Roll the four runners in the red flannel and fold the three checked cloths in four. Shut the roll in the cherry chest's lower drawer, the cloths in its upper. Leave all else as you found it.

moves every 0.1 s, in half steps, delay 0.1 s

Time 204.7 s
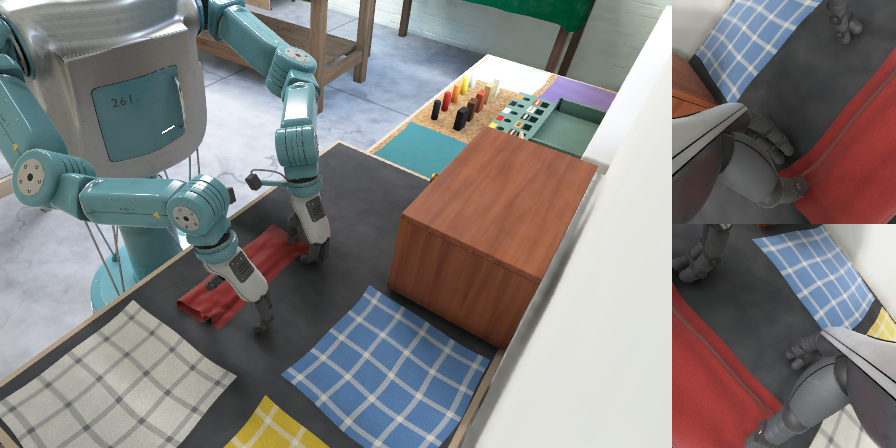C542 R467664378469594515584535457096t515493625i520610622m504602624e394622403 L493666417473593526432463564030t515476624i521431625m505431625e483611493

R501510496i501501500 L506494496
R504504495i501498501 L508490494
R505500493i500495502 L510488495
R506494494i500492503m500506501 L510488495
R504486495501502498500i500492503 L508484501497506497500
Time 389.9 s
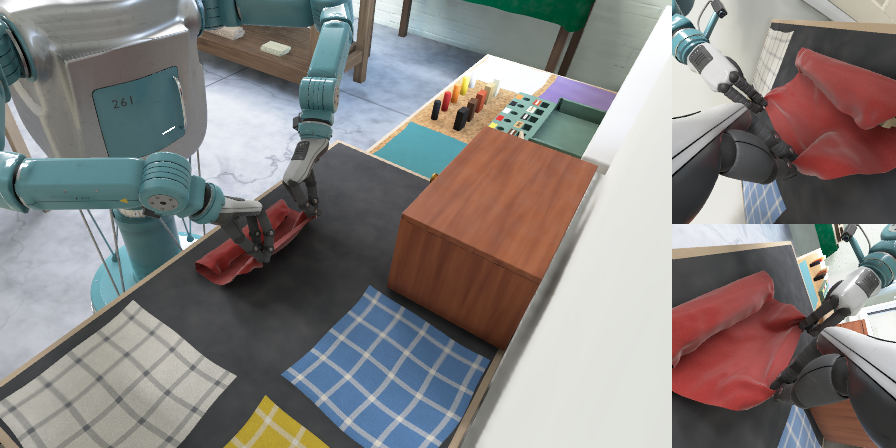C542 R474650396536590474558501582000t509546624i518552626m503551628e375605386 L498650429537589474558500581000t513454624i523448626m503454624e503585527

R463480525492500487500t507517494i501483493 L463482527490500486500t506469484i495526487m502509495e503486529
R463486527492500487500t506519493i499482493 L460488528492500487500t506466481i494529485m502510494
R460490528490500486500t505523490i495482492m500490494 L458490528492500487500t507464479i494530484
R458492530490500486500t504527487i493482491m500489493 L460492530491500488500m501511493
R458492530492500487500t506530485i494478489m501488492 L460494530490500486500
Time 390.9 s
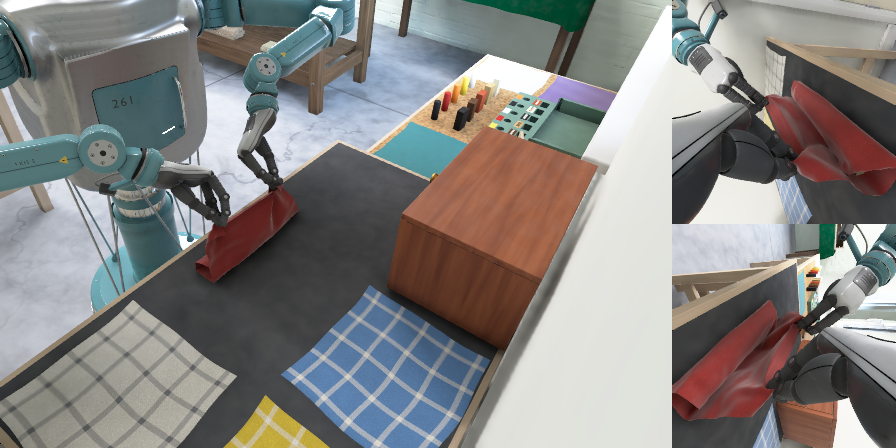C542 R454645410556572460558500581000t512548624i522550626m503548626e349607381 L478645443557572460558500581000t513453624i523447626m504454624e506591539

R465524526489500488500t505515494i497485494m501492496 L463526525490500486500e500540494
R467530522492500487500 L469532523490500486500e497542490
R470536519490500486500t503517492i495484493m499490494 L472538520492500487500t503481492i492516493m501505497
R473540516490500486500t504521490i493483492m501489494 L474540519492500487500t503478490i491518492m502506496
R478540514491500488500t505524488i494480490m502488493 L477540517492500487500t505475487i493522489m502508495
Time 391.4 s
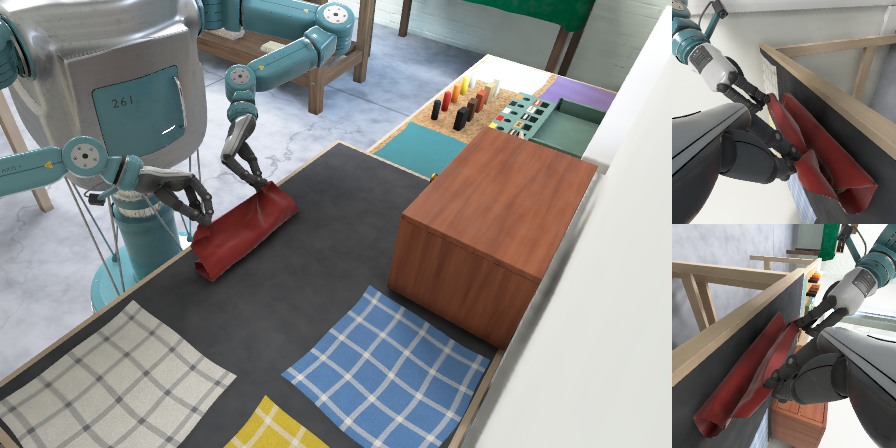C542 R446652417565561454558500582000t513549624i525549625m504549627e339616384 L469652449565560454558500581000t513451623i525449626m503454625e505603537

R483530511493500491500t505517493i497483493m502490495 L483530513493500491500t507472485i496527487m502511494
R488518509494500494500t506514494i497485493m503492495 L488518509496500494500t505475487i495524488m500510495
R494510504 L494510504t505476488i495523489m501509495
Rt505515494 L497504501499500497500t504484493i496518492m500506497
Ri496487494 Lt503486494i496517493
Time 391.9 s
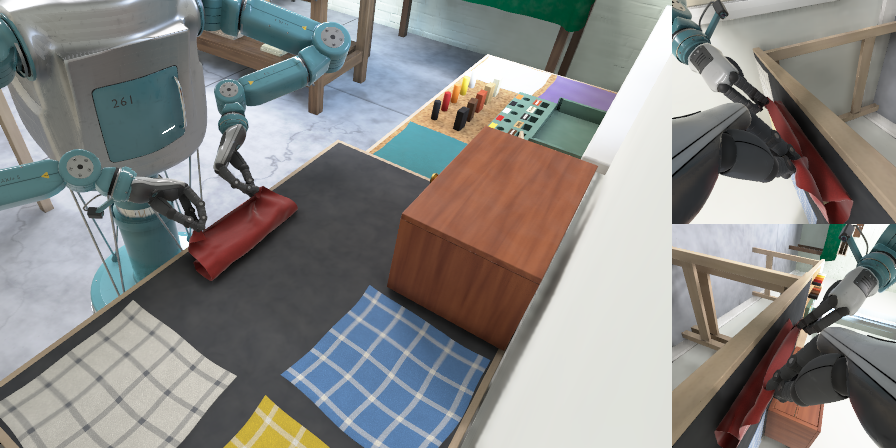C542 R442658419569553451558500582000t513549623i524549625m503549627e333623388 L465659452569553451558500581000t514451623i524448626m506453625e503612536

Lm500505497
hold
hold
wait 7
R497502501 L499504502
R497506503 L497506503
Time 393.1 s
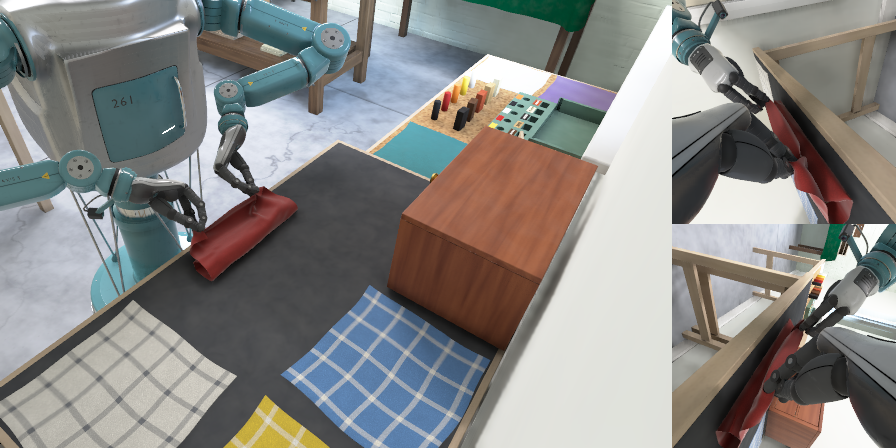C542 R442658419569553451558500582000t513550623i526546624m503549626e333623388 L465659452569552451558500582000t511451623i519446627m503451626e503613536

R492510504501500498500 L494510504
R490514505499500497500 L489514507499500497500
R488516509 L489516507
R488516509 L488518509
R489518507499500497500 L491518507e496512494
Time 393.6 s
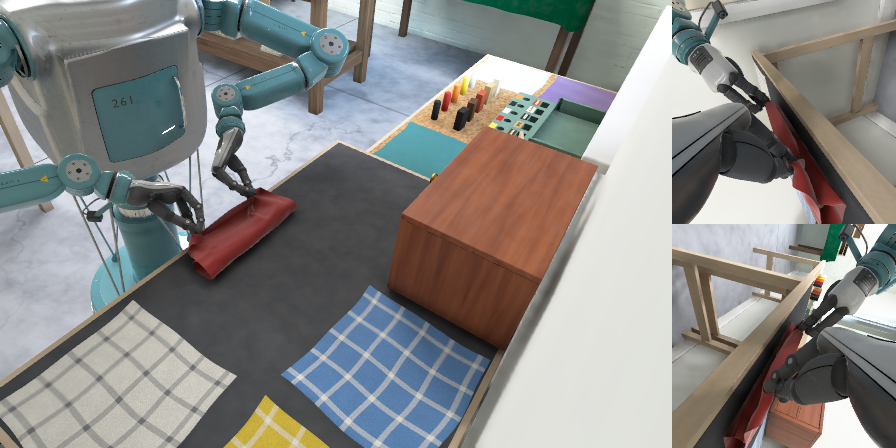C542 R440661421570552451558500582000t513550623i526546624m503549626e331625389 L463661453570551450558500582000t511451623i519446627m503451626e502616535

R489518507e492508506 L489518507499500497500
R490518505 L489518507
R492516506498500499500 L491518507499500497500
R494514504 L494512504
R497510503 L497508503
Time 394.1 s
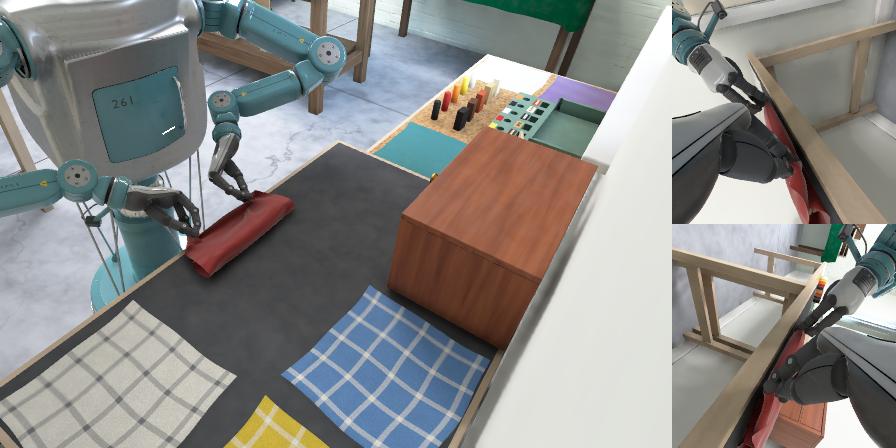C542 R437666422570551450558500582000t513551623i526546624m503550626e329628391 L460666455571550450558500582000t511451623i519446627m503451626e501620535

R497504501
R497500501501500498500
hold
R500500500
hold
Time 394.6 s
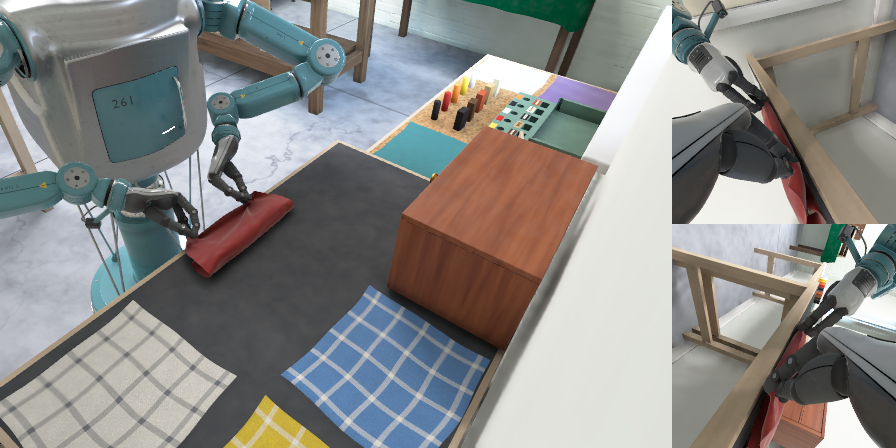C542 R437667423571550450558500582000t513551623i526546624m503550626e328629392 L460667456571550450558500581000t511451623i519446627m503451626e500621535

hold
hold
L497500501
Rt503506497i495494497m501496497 Lt506493497i501514495m501503498
R497500501t502490501i496507501m501508499 L497500501t505508501i502501499m500491500
